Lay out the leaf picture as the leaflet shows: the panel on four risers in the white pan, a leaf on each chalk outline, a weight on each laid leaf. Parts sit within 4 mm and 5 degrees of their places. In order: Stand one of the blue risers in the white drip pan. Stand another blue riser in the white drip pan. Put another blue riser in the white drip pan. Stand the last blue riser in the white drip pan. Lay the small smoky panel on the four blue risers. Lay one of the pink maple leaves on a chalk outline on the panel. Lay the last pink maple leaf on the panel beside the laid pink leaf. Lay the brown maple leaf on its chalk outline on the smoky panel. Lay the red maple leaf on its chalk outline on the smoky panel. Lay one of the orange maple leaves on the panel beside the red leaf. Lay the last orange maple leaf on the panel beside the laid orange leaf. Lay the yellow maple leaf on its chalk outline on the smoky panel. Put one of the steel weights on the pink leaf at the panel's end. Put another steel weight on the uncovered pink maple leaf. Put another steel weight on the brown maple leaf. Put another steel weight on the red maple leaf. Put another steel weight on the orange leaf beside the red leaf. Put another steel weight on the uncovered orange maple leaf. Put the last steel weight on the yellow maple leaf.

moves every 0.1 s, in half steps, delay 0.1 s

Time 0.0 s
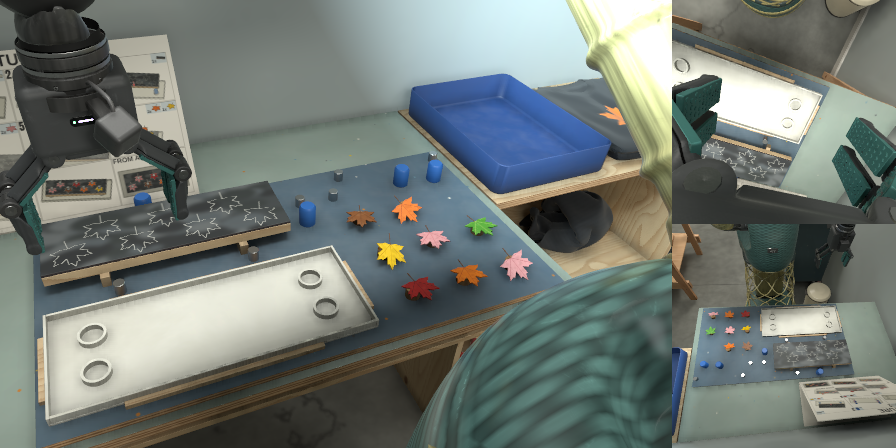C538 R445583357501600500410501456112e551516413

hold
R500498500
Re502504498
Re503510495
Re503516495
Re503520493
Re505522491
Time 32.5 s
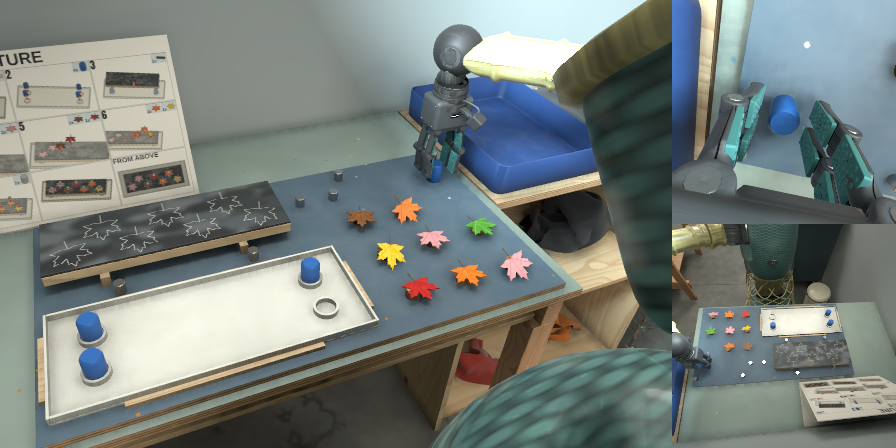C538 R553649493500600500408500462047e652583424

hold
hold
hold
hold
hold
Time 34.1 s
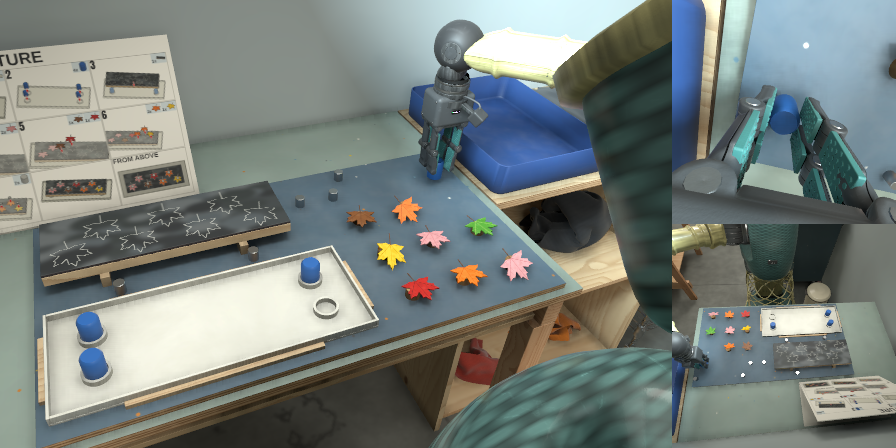C538 R553644492500600500408500461027e652581424

R463456437500480498500
R452480420500474498500
R447496411500470500500
R447500409498470500500
R447502409498472500500
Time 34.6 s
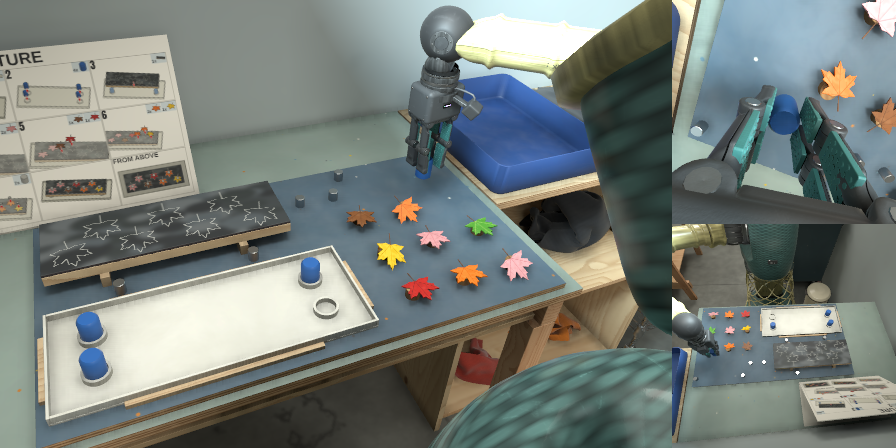C538 R541636473501600501419501441027e650576423

R445502409498470500500e481496509
R445500409498470500500e475496512
R447502409498470500500e471492512
R445502409498470500500e465488513
R445502409498472500500e462488514
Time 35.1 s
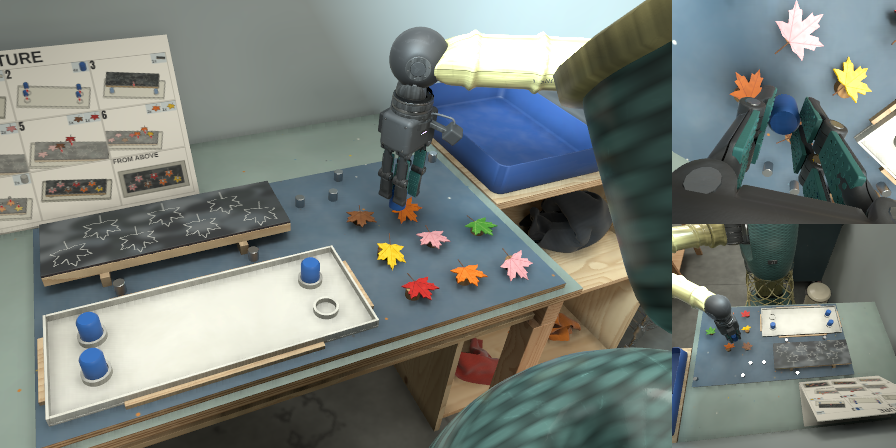C538 R526637448501600501439501421027e643574426

R445502409498472500500
R447500409498470500500
R447500409498470500500
R447502409498470500500
R445502409498470500500
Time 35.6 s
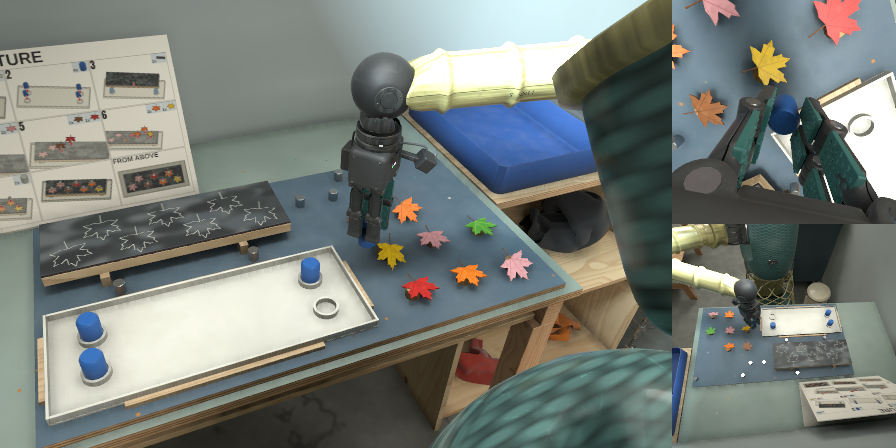C538 R512637423501600501463501407027e629569430

R445502411500472500500
R452510418500474500500e434494516
R460518431498478500500
R476524459498486500500
R490526483
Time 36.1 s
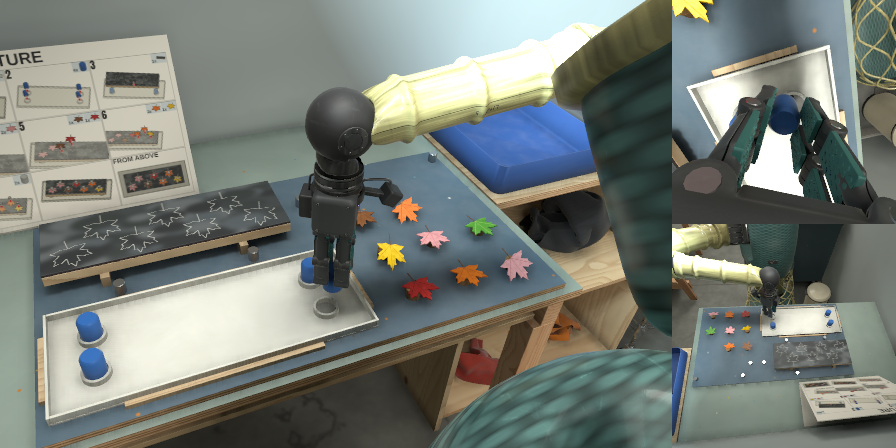C538 R499640402501600501486501401027e612567433

R497518496
hold
hold
R500498498
hold
hold
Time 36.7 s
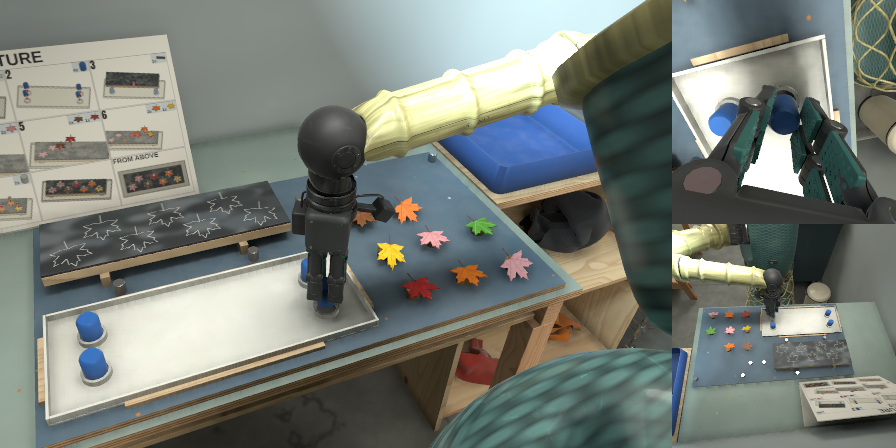C538 R498643401501600500487501401027e612568434

R500500500
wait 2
R500506500498500502500
R502514502
R502518502
R500518500
R498514500
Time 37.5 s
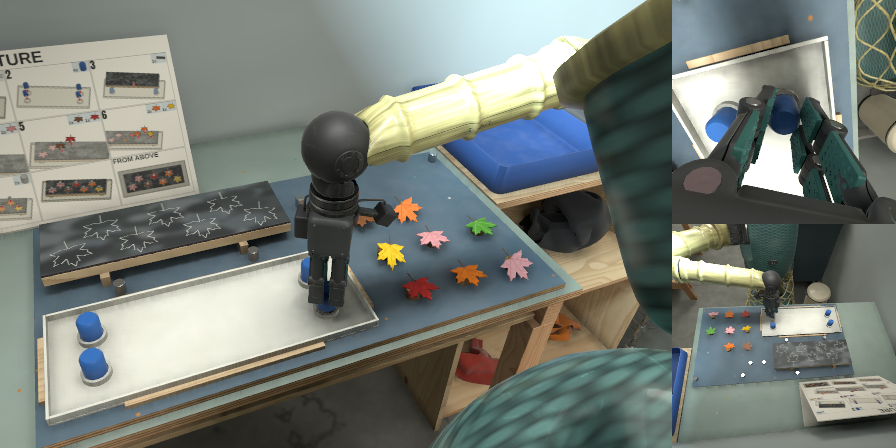C538 R499646401500600500487500401027e613570435

R500510500500500500517
hold
R500504500
hold
hold
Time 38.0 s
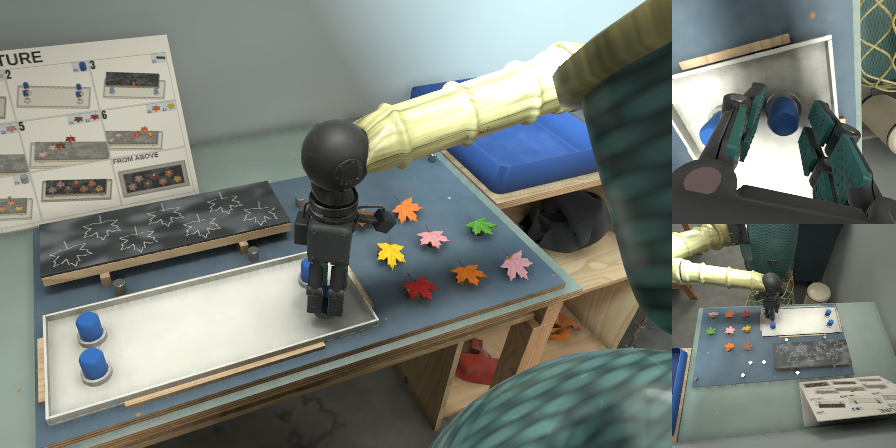C538 R499648401500600500487500401044e612571435

hold
R500484500
R496466501502500502500
R484444502508496501500
R469432506516492502496
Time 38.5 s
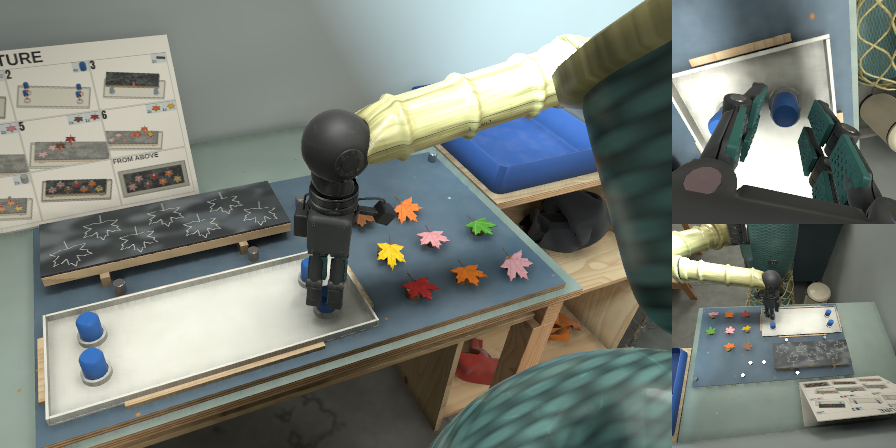C538 R497641402499600502488502401044e612566433

R449446511525488503500
R439472513531484504500
R434492516533484503500
R434502516533484505500e426478494
R433504514533484505500e428482494
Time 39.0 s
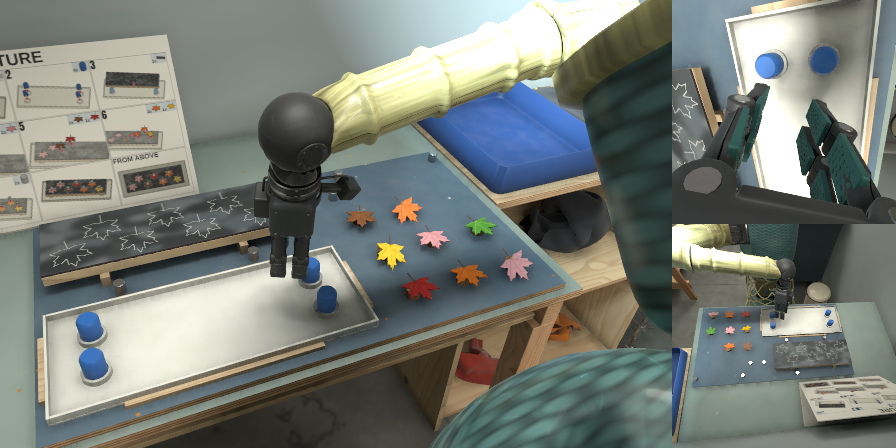C538 R481633405494596529501529404040e595556431

R434506516533484505500e428480490
R434506516535482505500e430480488
R433506514535482505500e429482486
R433506514533484505500e429486486
R434506516533484505500e431488486
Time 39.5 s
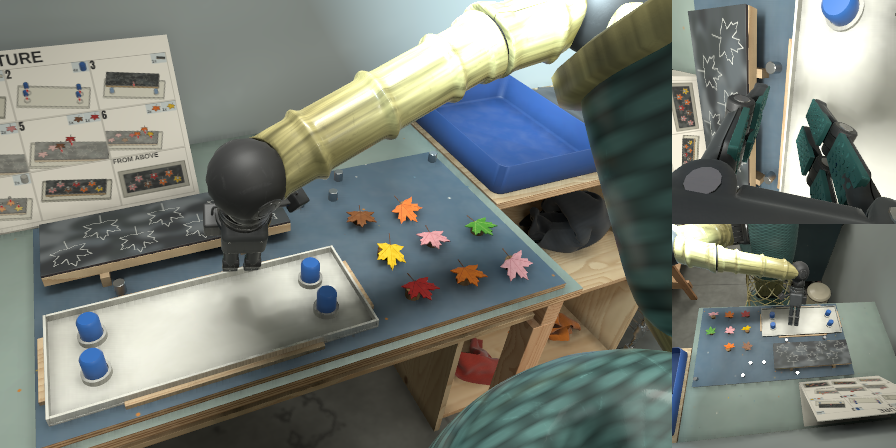C538 R462635410484582555513557419040e575551427

R433506514535482505500e433490483
R435506513535482505500
R436506515533484505500
R439508515531484506500
R457516512521488505500
